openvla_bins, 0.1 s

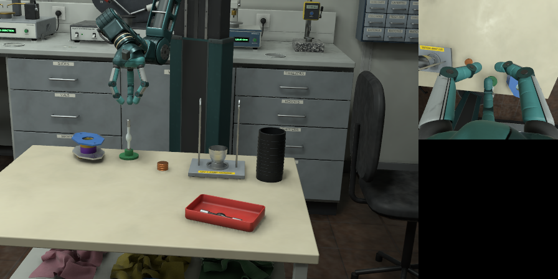R -236 -118 1615, -1 100 4, -89 -2 46, 30, tips 0 -23 152, 20 12 153, -20 12 153. Base. Camera 602, 3 -95 -30

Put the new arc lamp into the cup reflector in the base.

118 130 142 140 132 129 51 128 128 128 128 128 128 128 128 128 128 128 128
